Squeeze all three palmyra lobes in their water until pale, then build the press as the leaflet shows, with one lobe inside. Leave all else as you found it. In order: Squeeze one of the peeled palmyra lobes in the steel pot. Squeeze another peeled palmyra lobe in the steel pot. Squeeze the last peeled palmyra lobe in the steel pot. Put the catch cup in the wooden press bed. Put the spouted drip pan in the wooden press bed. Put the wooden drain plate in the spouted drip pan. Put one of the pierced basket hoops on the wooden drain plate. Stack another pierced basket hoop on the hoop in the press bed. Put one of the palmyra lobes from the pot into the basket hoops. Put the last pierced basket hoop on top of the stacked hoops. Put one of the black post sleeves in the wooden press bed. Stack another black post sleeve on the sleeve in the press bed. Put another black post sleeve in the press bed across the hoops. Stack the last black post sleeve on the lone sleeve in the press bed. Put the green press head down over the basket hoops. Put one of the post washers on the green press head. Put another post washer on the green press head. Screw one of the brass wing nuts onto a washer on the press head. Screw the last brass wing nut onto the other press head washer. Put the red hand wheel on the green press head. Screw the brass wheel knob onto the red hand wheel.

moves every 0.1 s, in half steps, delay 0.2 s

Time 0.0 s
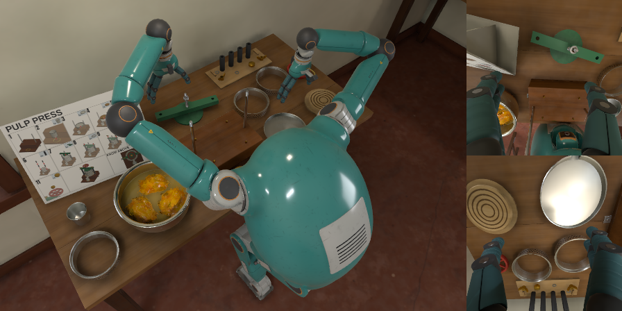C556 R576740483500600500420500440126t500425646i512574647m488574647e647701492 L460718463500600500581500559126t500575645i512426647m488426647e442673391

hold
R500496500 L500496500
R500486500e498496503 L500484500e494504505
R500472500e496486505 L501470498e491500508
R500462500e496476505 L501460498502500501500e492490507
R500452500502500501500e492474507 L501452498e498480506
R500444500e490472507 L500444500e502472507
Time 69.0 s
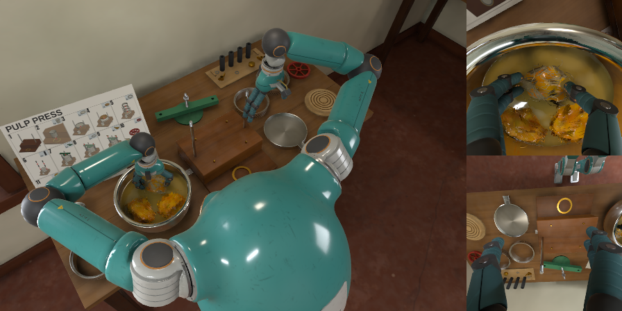C556 R540700426500600500419500441126t500425646i512574647m488574647e608670435 L449760392498600502600501503064t500540645i512460646m488459646e403683335

L499506494
L500542498t500498501m500503501
L501554496m500501500e507524503
L501550492m500502501
L499514492
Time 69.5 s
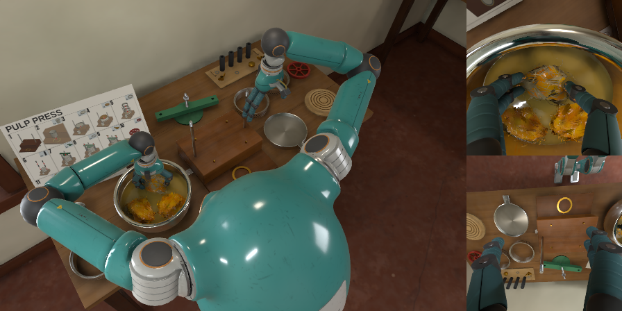C556 R539700426500600500419500441126t500425646i512574647m488574647e608670435 L449759392499600501600501503063t500540646i512461646m488460646e403683334

L499482492
L499508494i500505501m500504501
L500542498i500504501
L501554496t500498500i500503501m500501500
L501552492i500503501
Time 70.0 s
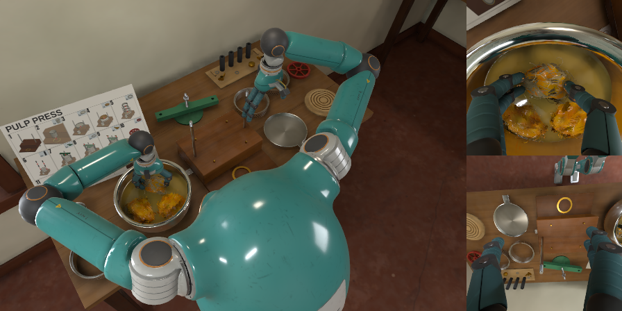C556 R539700426500600500419500441126t500425646i512574647m488574647e608670435 L448759392499600501600501503062t500540646i512462646m488461646e403683334

L499514492t500497500m500503501
L499482492t500497500i500504501
L499508494m500504501
L501542496
L501554496m500501500
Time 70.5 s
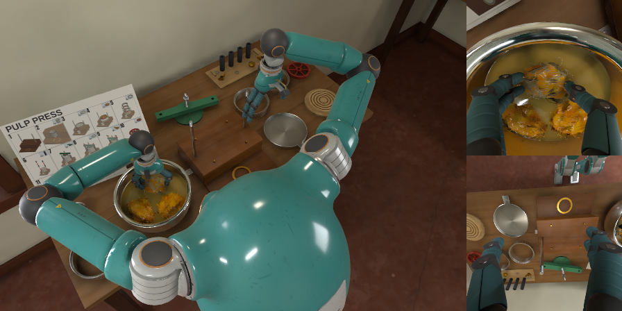C556 R539700427500600500419500441126t500425646i512574647m488574647e608670435 L448758391499600500600501503061t500540646i512462647m488461647e402682334

L501552494
L499514492i500504501
L499482490
L499506494m500504502e498496498
L500542498m500503501
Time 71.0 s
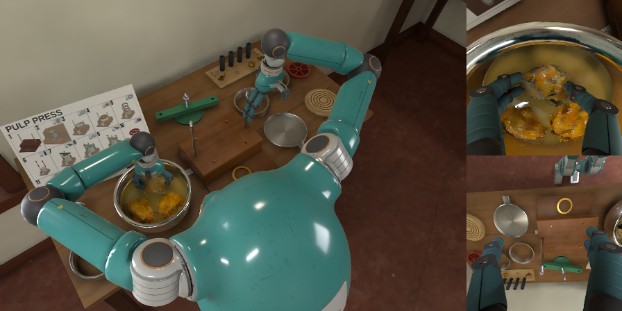C556 R539701427500600499419500441126t500425646i512574647m488574647e608670435 L448758391499600500600501503062t500540645i512461647m488460646e402682334

L502554498m500501500
L501550492
L499514492t500498501m500503501
L499474492
L499454494i500505501m500504501
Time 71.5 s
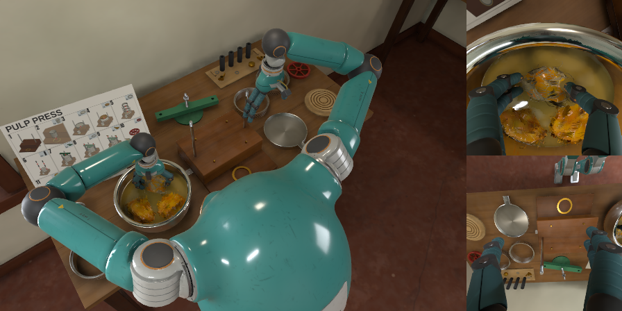C556 R539700426500600500419500441126t500425646i512574647m488574647e608670435 L449759391499600501600501503064t500540645i512460646m488459646e403682335

L502444498i500504500
L502462498t500501500i500499500m500500499
Li500497500m500499500
hold
L500502502i500498499
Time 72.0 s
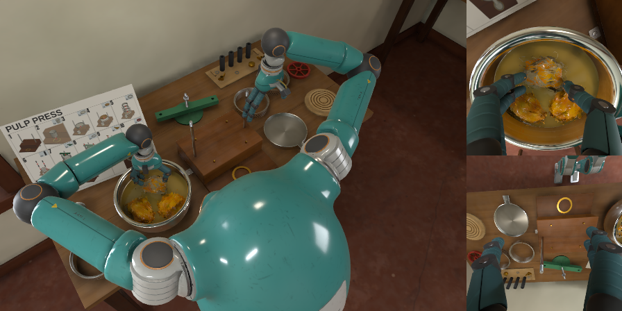C556 R539700426500600500419500441126t500425646i512574647m488574647e608670435 L449750390500600500600500503059t500539646i512463647m488462646e402677333

hold
hold
hold
hold
hold
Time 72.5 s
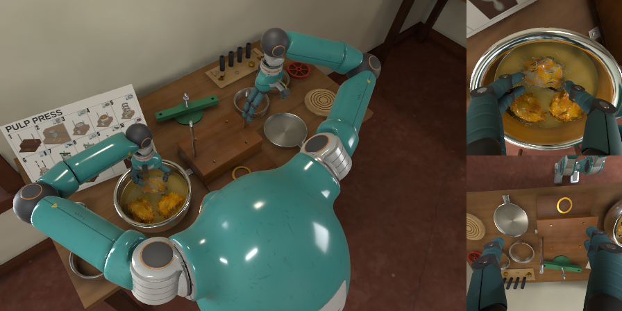C556 R539700427500600500419500441126t500425646i512574647m488574647e608670435 L449750391500600500600500503061t500539646i512461646m488461647e402677333

hold
hold
hold
hold
hold
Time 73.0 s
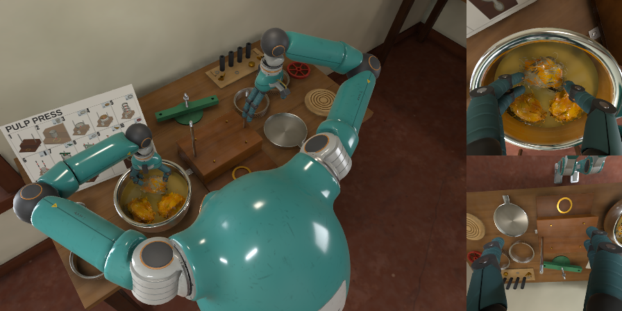C556 R539700427500600500419500441126t500425646i512574647m488574647e608670435 L449750391500600500600500503061t500539646i512461646m488461647e402677333

hold
hold
hold
L500522500500508500500
L502544500500514500500
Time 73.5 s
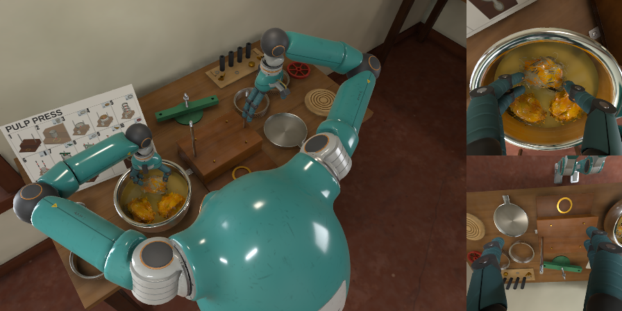C556 R539700427500600500419500441126t500425646i512574647m488574647e608670435 L449750391500600500600500503061t500539646i512461646m488461647e402677333

L502552498500512498500
L500548498500508498500
L500542500500504500500
L502548498i500501501
L499544496t500499500
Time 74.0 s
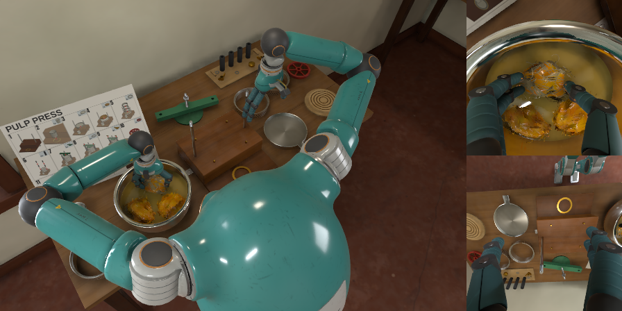C556 R539700426500600500419500441126t500425646i512574647m488574647e608670435 L449759391500600501600500494064t500541646i512460646m488460646e403683334

L499540494
Li500503502
Lt500498500i500504502m500503501
Lt500497501m500503502
Lm500504502
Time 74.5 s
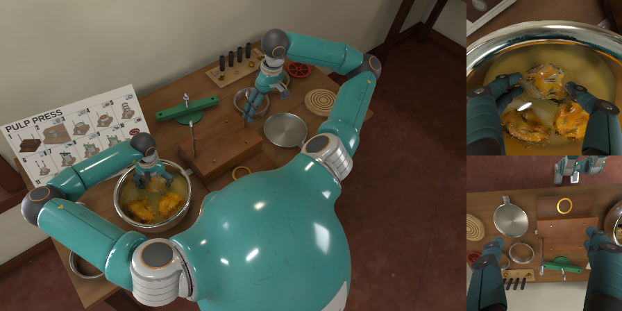C556 R539700426500600500419500441126t500425646i512574647m488574647e608670435 L449760391499600501600502494066t500542645i512458645m488459645e403683335

L497540494i500505502
L497534494t500496501i500506503
L499502494m500505503
L499480494
L499510496t500496501i500506502e499498496
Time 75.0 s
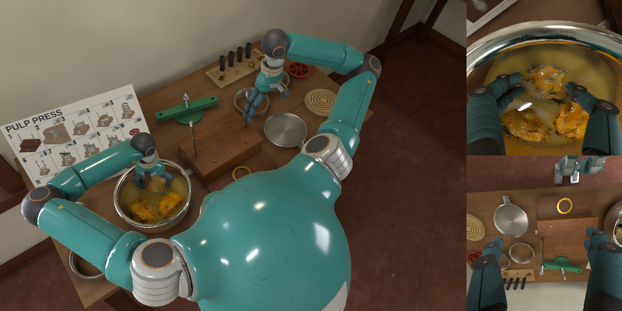C556 R539700426500600500419500441126t500425646i512574647m488574647e608670435 L449758391499600500600501494065t500541645i512459647m488460647e403683334

L500544498i500505500
L501554496m500501499
Lt500497500i500505499
L499510494
L499482492
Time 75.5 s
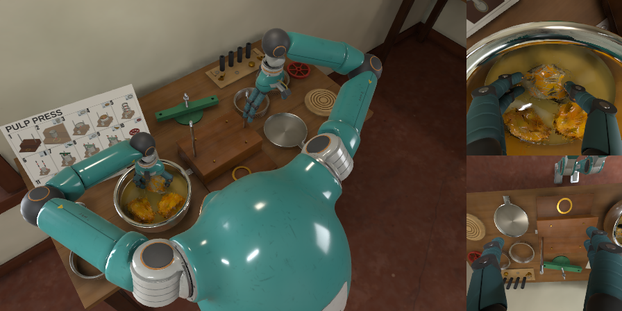C556 R540700426500600500419500441126t500425646i512574647m488574647e608670435 L449759391499600502600501494063t500540646i512460647m488460646e403682334

L499510496
L500542498
L501554496m500500499
Lt500498500i500504500m500501500
L499508492
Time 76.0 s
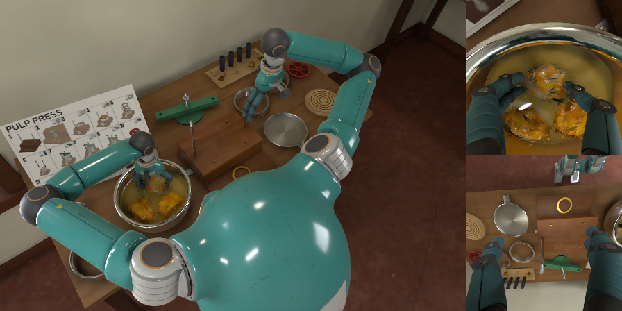C556 R539700426500600500419500441126t500425646i512574647m488574647e608670435 L449759391499600502600501494062t500540646i512461646m488460646e403683334

L499482492
L499510496
L502542498m500501501
L501552496i500503500m500500501
hold
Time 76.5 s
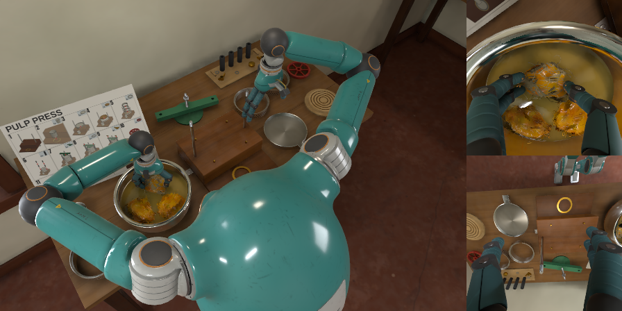C556 R539700426500600500419500441126t500425646i512574647m488574647e608670435 L449759391499600501600501494061t500540645i512462646m488461646e403683334

L499508492t500498500
L499482492
L499510496m500502501
L502542498t500499500e503516504
L501552496m500501500
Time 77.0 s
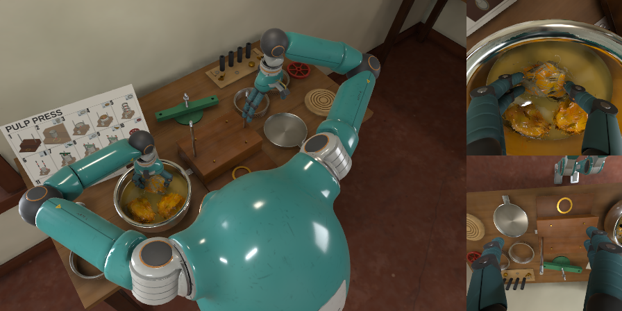C556 R539700427500600500419500441126t500425646i512574647m488574647e608670435 L449758391500600500600500494061t500539645i512462647m488461647e402682334

Lt500499501i500503501
L499508494
L499480492
L499508494m500503500
L502542498t500499501m500502500
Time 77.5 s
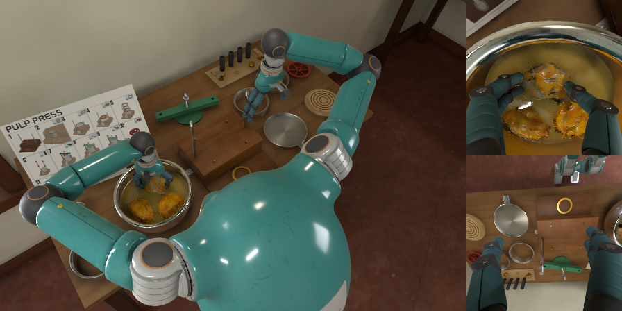C556 R539701427500600500419500441126t500425646i512574647m488574647e608670435 L449757391500600500600500494062t500540646i512462647m488460647e402681334

L502552498m500501500
L501546494
L499508492
L499482492
L499508494m500503501
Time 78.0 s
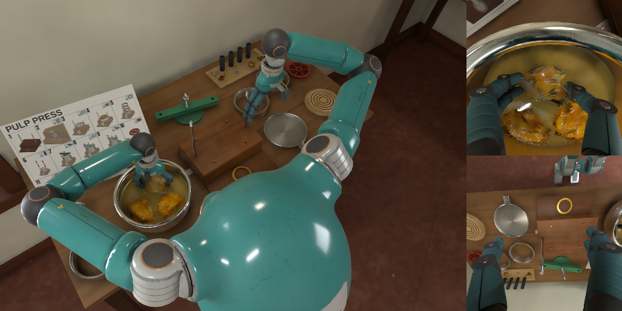C556 R539700426500600500419500441126t500425646i512574647m488574647e608670435 L449758391499600501600501494063t500540646i512461646m488459646e403682334

L502542498t500499500
L501552496m500501500
Li500503501
L499508492t500498500
L499480492m500503502
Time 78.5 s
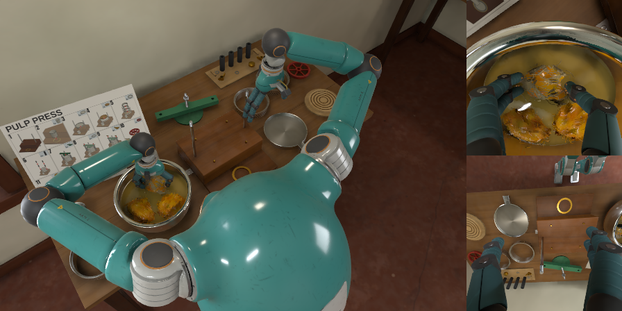C556 R539700426500600500419500441126t500425646i512574647m488574647e608670435 L449759391499600502600501494064t500541646i512460646m488459645e403683334

L499508496
L502542498t500498500
L501552496i500503500m500501500
L501546494
L499508494e500496498
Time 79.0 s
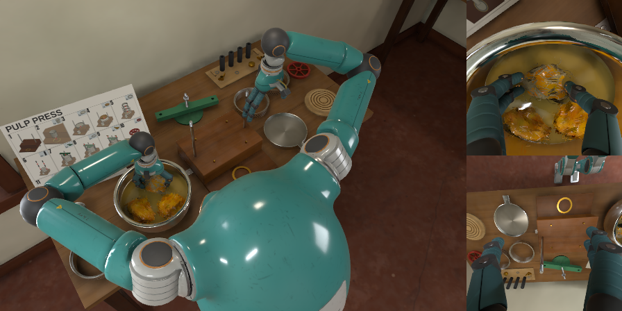C556 R539700426500600500419500441126t500425646i512574647m488574647e608670435 L449759391499600502600501494064t500541645i512460647m488459646e403683334

L499480492
L499508494
L500542498i500504500
L502552498
hold
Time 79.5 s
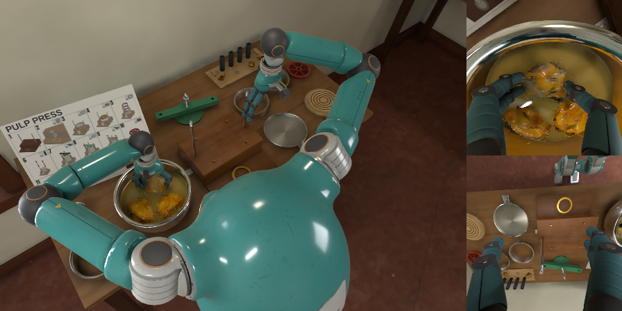C556 R539700426500600500419500441126t500425646i512574647m488574647e608670435 L449759391500600501600501494063t500540645i512461647m488460646e403682334

L499508492
L499480492
L499508496m500503501
L500542498i500504500
L501552496m500501500
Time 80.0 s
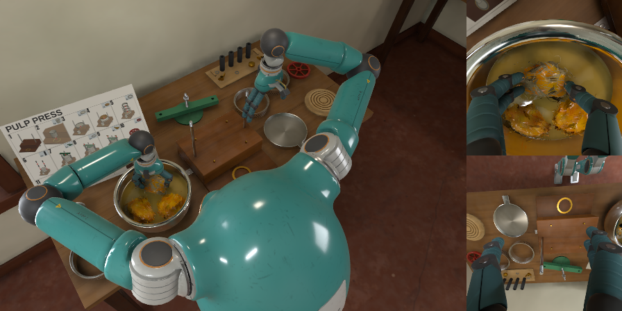C556 R539700427500600500419500441126t500425646i512574647m488574647e608670435 L449758391500600500600500494061t500540646i512462647m488461647e402682334

hold
L499508492
L499480492
L499508496t500498501m500503501
L502542498
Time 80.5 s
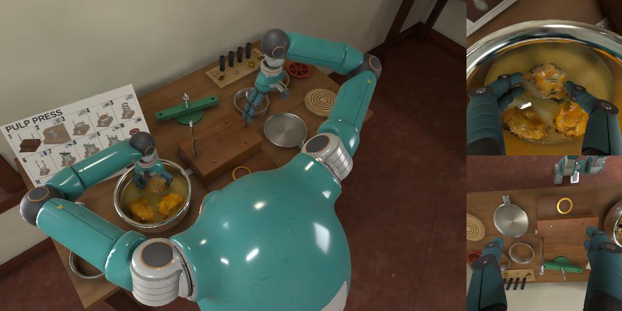C556 R539701427500600499419500441126t500425646i512574647m488574647e608670435 L449758391500600500600500494062t500540645i512461647m488460646e402682334

L501552496m500501500
hold
L499508492i500504501m500503501e498496500
L499480492
L499508496
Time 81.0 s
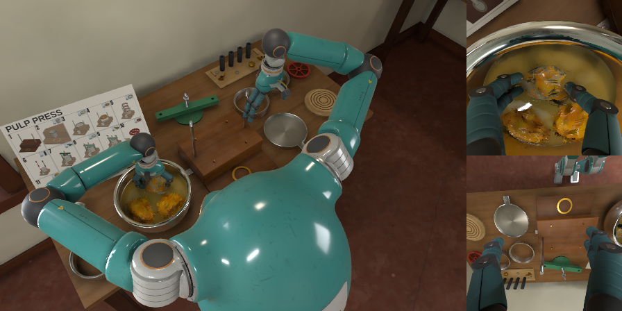C556 R539700426500600500419500441126t500425646i512574647m488574647e608670435 L449759391499600501600501494063t500540645i512461646m488459646e403682334

L500540498
L501552496
hold
L499508492
L499480492t500497501
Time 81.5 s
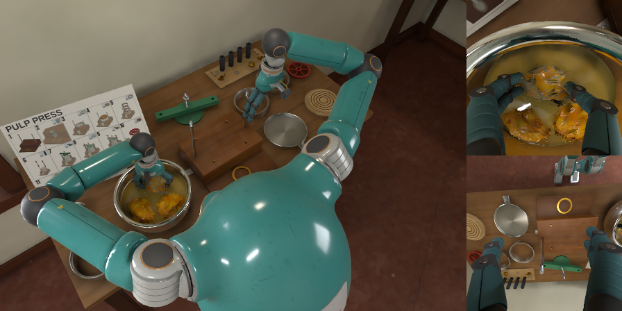C556 R540700426500600500419500441126t500425646i512574647m488574647e608670435 L449760391499600502600501494064t500541645i512460646m488459646e403683334

L499508496
L500542498m500502501
L501552496t500498500
hold
L499508494
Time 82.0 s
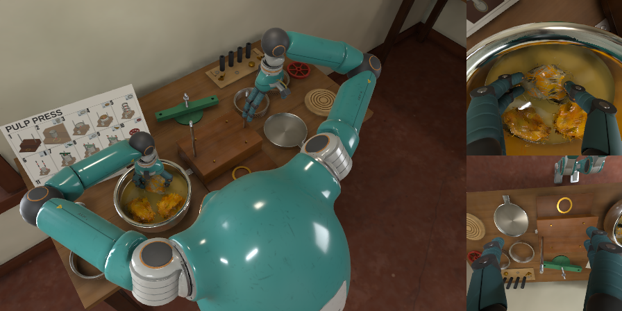C556 R539700426500600500419500441126t500425646i512574647m488574647e608670435 L449759391499600502600501494063t500540646i512460646m488460646e403683334

L499470492
L499452496t500498500i500505501
L500446500i500503501m500502500
L502468498t500501500i500498500m500500499
Lt500502500
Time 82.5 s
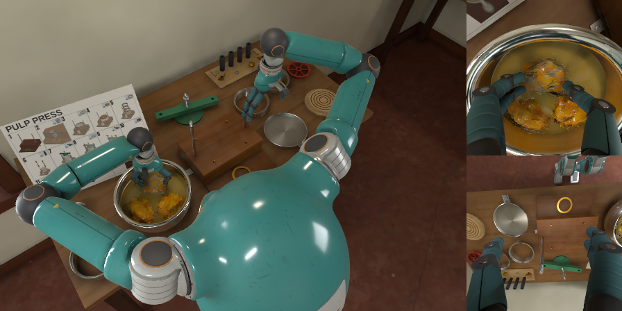C556 R539700427500600500419500441126t500425646i512574647m488574647e608670435 L449751391500600500600500494058t500538646i512464647m488462647e402678333

Lm500499500
Lm500499500
hold
hold
hold
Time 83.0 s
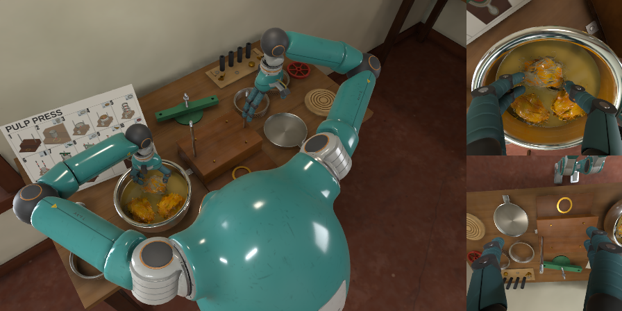C556 R539700427500600500419500441126t500425646i512574647m488574647e608670435 L449750390500600500600500494061t500540646i512462647m488461647e402678333

hold
hold
hold
hold
hold
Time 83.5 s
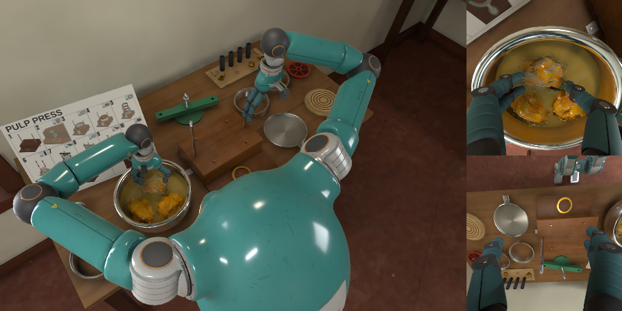C556 R539700427500600500419500441126t500425646i512574647m488574647e608670435 L449750390500600500600500494061t500540646i512462647m488461647e402678333

hold
hold
hold
hold
hold
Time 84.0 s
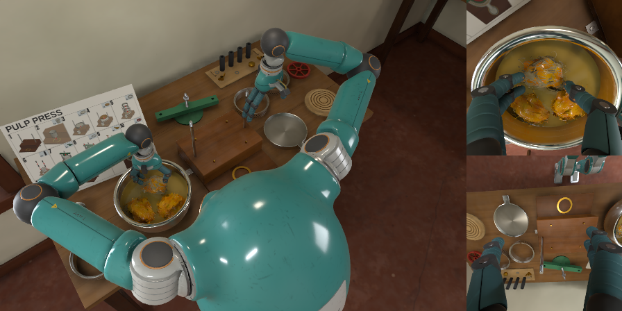C556 R539700427500600500419500441126t500425646i512574647m488574647e608670435 L449750390500600500600500494061t500540646i512462647m488461647e402678333

hold
L500522500
L500542500
L500550500e503520504
L498546500
